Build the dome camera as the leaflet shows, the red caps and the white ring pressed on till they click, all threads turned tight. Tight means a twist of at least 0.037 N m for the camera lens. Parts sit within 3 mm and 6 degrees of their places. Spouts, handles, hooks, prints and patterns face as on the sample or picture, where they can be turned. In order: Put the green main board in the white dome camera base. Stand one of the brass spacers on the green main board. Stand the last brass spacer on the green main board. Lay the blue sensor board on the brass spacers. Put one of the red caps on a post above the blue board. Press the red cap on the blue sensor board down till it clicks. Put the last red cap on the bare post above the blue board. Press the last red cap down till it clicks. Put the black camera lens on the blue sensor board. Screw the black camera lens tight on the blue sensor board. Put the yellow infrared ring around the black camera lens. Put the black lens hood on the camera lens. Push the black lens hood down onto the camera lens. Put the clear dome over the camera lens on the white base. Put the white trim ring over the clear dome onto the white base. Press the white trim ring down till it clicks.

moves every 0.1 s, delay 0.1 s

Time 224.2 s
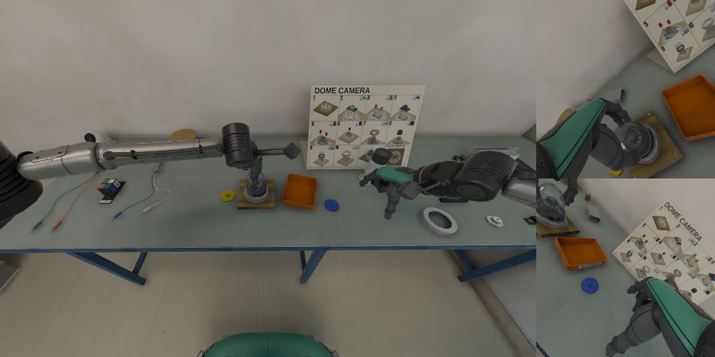C547 R573599322500600500474500597066t515492624i515602625m506544574r490540566l478539559e628536230 L490598339500600499500499400049t515489625i524424626m506425625r490457556l478458551e410538283 E500532

L500505500
L500505499
L500505499
L500505500
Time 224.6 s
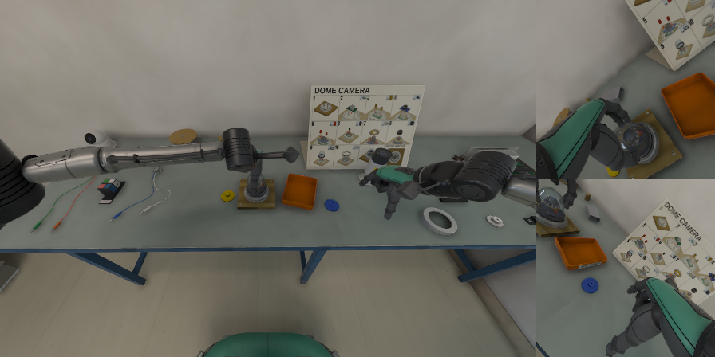C547 R573599322500600500474500597066t515492624i515602625m506544574r490540566l478539559e628536230 L490601338500600499500499400049t515489625i524424626m506425625r490457556l478458551e410540283 E500532

L500505500
L500505500
L500503500
L500502500
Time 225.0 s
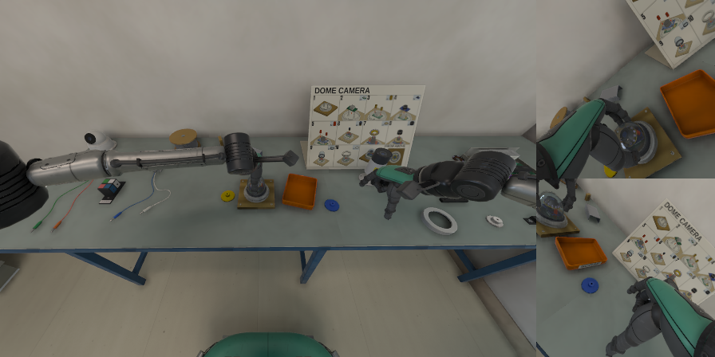C547 R573599322500600500474500597066t515492624i515602625m506544574r490540566l478539559e628536230 L490603338500600499500499400049t515489625i524424626m506425625r490457556l478458551e410541283 E500532

hold
L500501500
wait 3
Rt500497499i501505499m500501505r500500501
Rt499488495i502515494m499510522r499500512l501499507
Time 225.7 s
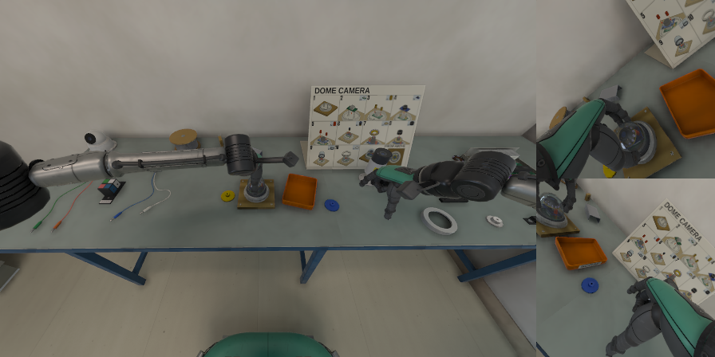C547 R573599322500600500474500597066t515492624i515602625m506544574r490540566l478539559e628536230 L490603339500600499500499400050t515489625i524424626m506425625r490457556l478458551e411541283 E500532

Rt499480490i504521489m497544540r496523541l499506528
Rt501477486i505525484m498577531r494564546l494539545
Rt499483487i504514488m499576510r496589524l490579523
Ri502508492r499570499l490576499
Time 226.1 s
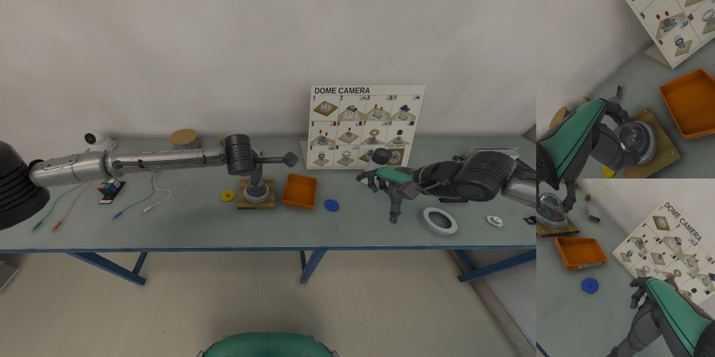C547 R573599322500600500474500597096t515470613i520626612m504599617r486577614l475557600e628536230 L490603339500600499500499400050t515489625i524424626m506425625r490457556l478458551e411541283 E500532

Rt500496495r503534489l496549480
Rr502510494l500517486
R501500499t501503502i500496503m500498502r501498502l503499502 Lt500490499i499504499m500505498
R505500493t501509508i500490508m500492508r500491508l504490509 Lt500497500i500501500m500502500
